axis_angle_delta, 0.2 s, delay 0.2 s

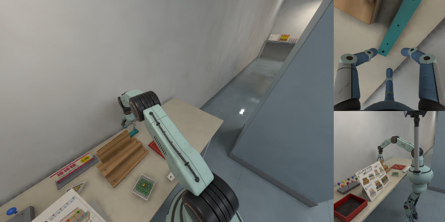R 659 -130 93, 7 0 -100, 100 3 7, 62, tips 0 -39 147, 34 19 147, -34 19 147. Base. Camera 25 146 760, 52 -58 -63, -75 -67 0

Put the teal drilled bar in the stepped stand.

position: 0.0 -0.4 -4.9; rotation: 0.52 0.59 0.63 0.8; gripper: 6.2; thumb: 0.0 0.0 0.1; index: 0.1 0.0 0.0; middle: -0.1 0.0 0.0
base: 0.0 0.0 0.0
